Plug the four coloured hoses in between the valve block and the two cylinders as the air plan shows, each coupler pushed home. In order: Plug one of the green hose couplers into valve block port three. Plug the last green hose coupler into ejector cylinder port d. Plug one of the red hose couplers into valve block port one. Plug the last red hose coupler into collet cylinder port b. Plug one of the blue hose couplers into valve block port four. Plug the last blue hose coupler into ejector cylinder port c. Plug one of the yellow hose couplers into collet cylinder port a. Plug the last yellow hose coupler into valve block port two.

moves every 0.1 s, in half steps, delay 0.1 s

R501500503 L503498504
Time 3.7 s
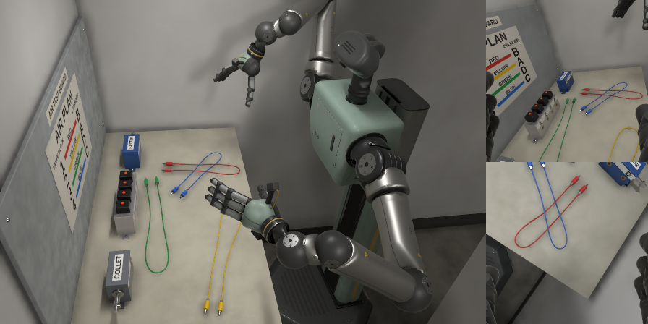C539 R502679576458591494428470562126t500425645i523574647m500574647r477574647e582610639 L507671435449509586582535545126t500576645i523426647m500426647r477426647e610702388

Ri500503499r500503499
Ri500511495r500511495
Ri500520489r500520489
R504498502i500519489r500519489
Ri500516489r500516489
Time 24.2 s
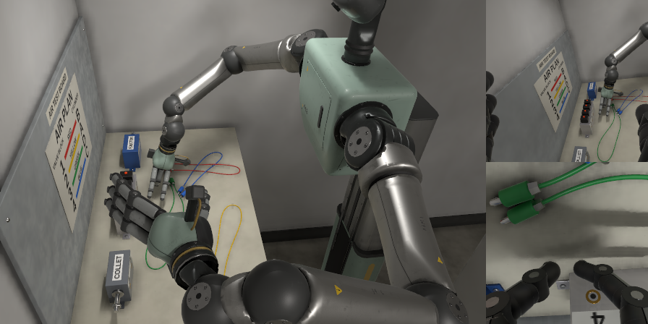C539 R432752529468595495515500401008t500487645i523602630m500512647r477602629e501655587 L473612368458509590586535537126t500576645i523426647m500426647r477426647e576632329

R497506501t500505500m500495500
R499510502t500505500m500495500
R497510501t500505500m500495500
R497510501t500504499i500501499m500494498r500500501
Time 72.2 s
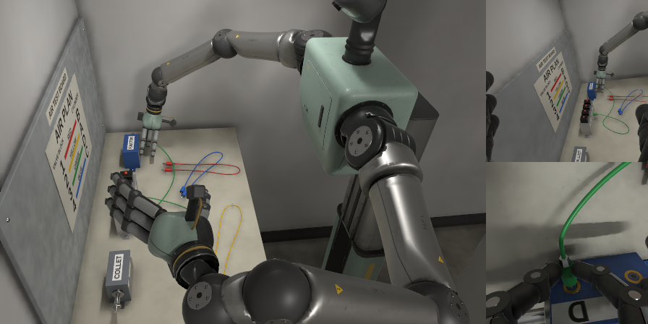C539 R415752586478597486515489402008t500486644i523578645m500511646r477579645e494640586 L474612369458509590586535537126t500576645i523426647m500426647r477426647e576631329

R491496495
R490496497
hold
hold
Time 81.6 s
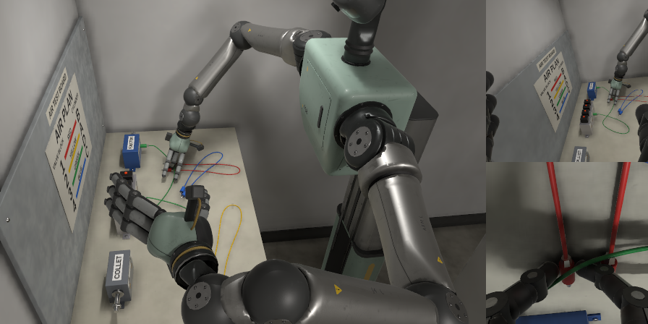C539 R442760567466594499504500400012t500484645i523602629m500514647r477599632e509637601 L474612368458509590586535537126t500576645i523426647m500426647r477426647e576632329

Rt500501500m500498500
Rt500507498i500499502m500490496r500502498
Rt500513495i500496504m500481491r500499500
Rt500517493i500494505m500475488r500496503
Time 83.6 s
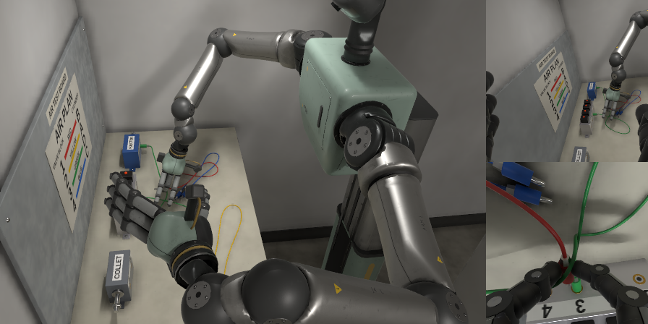C539 R444745508467594489511493401007t500486645i523580644m500511647r477588640e488638578 L473612369458510590586535537126t500576645i523426647m500426647r477426647e576632329

R494510395496496500500
R486518409496496500500
R472526432496498500500
R468528458
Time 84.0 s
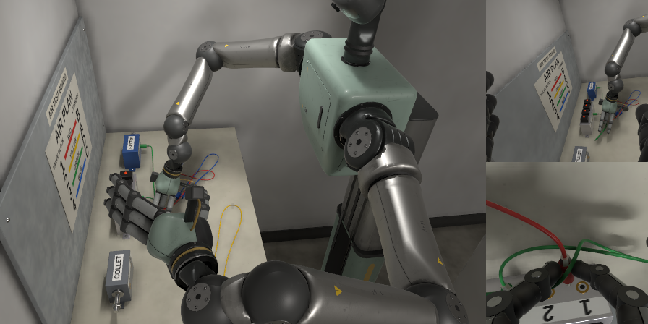C539 R441749488468594486514490401007t500486645i523578645m500511647r477588640e481644562 L473612368458509590586535537126t500576645i523426647m500426647r477426647e576632329

R470520480
R479508496
R492502503
hold
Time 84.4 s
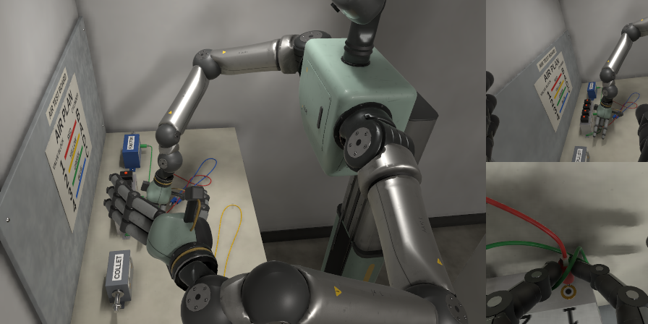C539 R436752485468594485514489402007t500486645i523578645m500511647r477588640e480646558 L473612368458509590586535537126t500576645i523426647m500426647r477426647e576632329

hold
hold
hold
hold
R499498502
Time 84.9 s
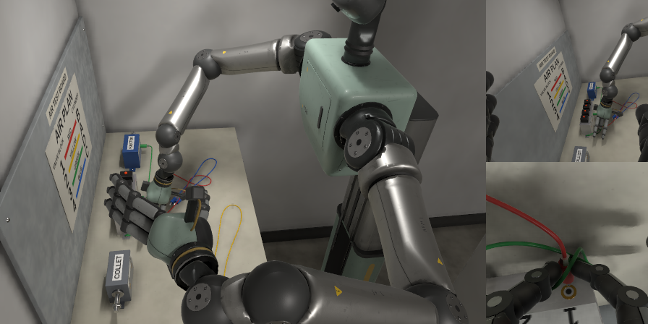C539 R436752485468594485514490402007t500486645i523578645m500511647r477588640e480646558 L473612368458509590586535537126t500576645i523426647m500426647r477426647e576632329

R495498502
R491498500
R491498500e495494488
R494498499
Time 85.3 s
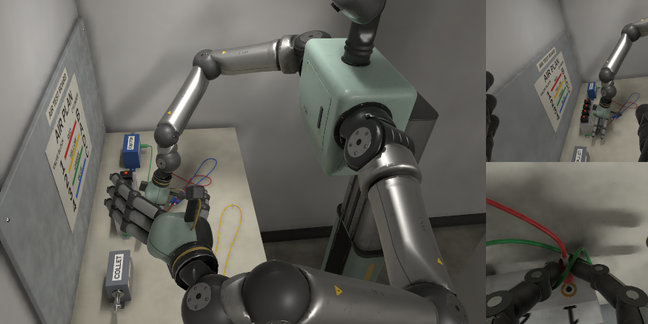C539 R434752485468594485514490402007t500486645i523578645m500511647r477588640e480646557 L473612368458509590586535537126t500576645i523426647m500426647r477426647e576632329

R493498501
R495498502
R495498502
R496498500
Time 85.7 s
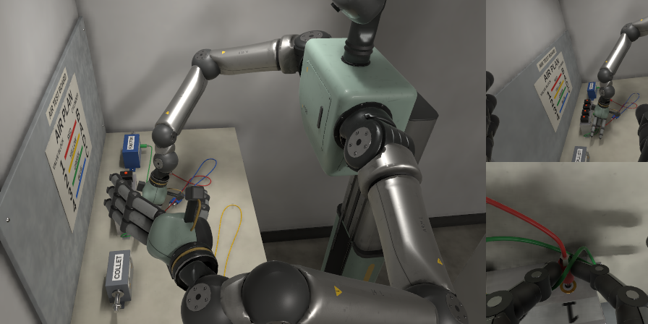C539 R432752484468594486514490402007t500486645i523578645m500511647r477588640e479645556 L473612368458509590586535537126t500576645i523426647m500426647r477426647e576632329

R496498500
R496498500
R495498502
R493498501
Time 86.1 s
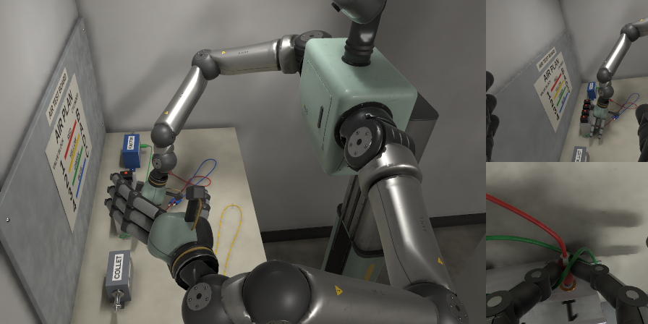C539 R432752484468594486514490402007t500486645i523578645m500511647r477588640e479645555 L474612368458509590586535537126t500576645i523426647m500426647r477426647e576632329

R491498500
hold
R496498500
R501498503
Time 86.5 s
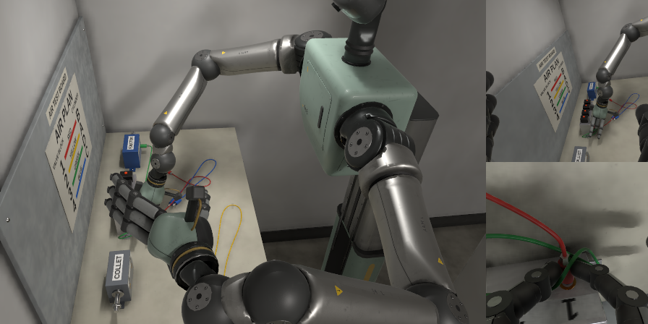C539 R431752484468594486514490402007t500486645i523578645m500511647r477588640e479645555 L474612368458509590586535537126t500576645i523426647m500426647r477426647e576632329

hold
hold
hold
hold
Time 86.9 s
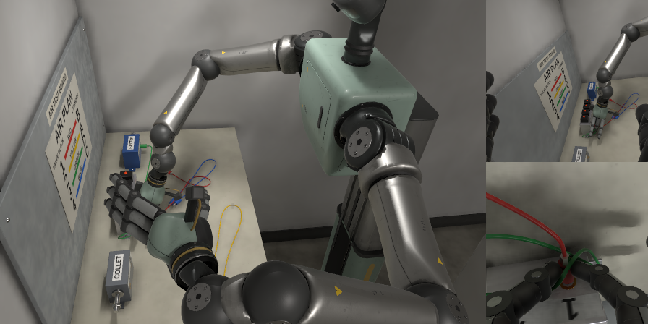C539 R431752484468594486514490402007t500486645i523578645m500511647r477588640e479645555 L474612368458509590586535537126t500576645i523426647m500426647r477426647e576632329

hold
R502500501t500514493i500501500m500479489r500501499
R504500502t500507496i500510495m500489494r500504497
Rt500498499i500519488m500502499r500508494
Rt500495500i500519488m500507500r500515488
R510500503t500495500i500515489m500508500r500514489
R518502505t500495500
